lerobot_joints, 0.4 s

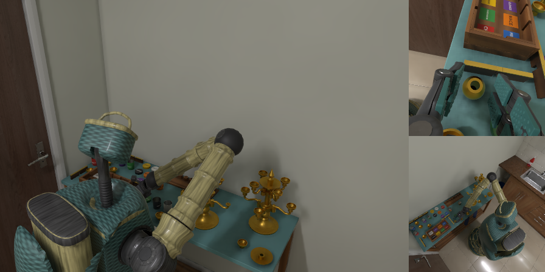R joints 123 -1 60 124 -128 -11 65, 403 335 51, -8 68 -73, 99 11 -1, 47. Torso joints 517. Camera -463 -869 1174, 68 57 -46, 66 -75 4
{"j1.pos": 122.9, "j2.pos": -1.5, "j3.pos": 60.0, "j4.pos": 124.0, "j5.pos": -128.2, "j6.pos": -11.0, "j7.pos": 64.6, "grip.pos": 42, "t1.pos": 517.0}

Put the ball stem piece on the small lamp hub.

{"j1.pos": 119.9, "j2.pos": -2.8, "j3.pos": 60.5, "j4.pos": 122.5, "j5.pos": -129.9, "j6.pos": -13.0, "j7.pos": 65.0, "grip.pos": 42, "t1.pos": 517.6}
